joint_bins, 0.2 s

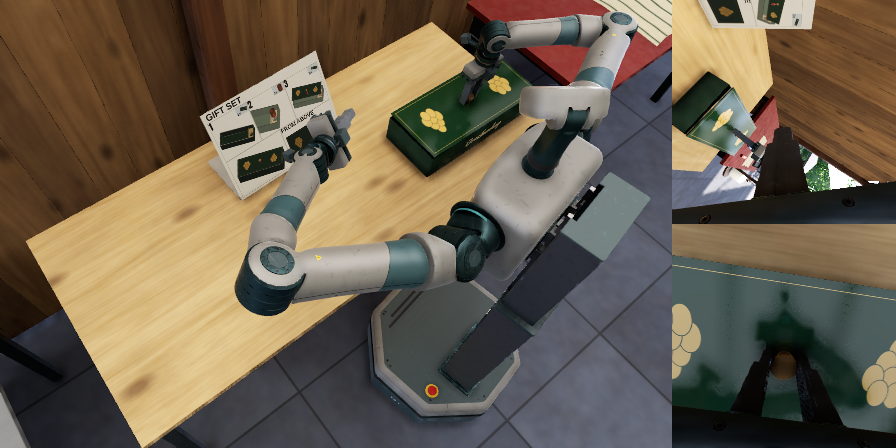R joints 71 83 -77 132 83 -85 59, 415 -426 132, 5 1 -100, -16 -99 -2, 31. L joints 140 58 -141 136 -149 -5 -163, 502 91 402, 33 -88 -33, 65 -4 76, 0. Torso joints 716. Base. Camera -52 804 1435, 31 -39 -87, -74 -68 4

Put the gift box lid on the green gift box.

127 125 127 125 128 126 127 0 128 128 128 128 128 128 128 0 128 128 128 128
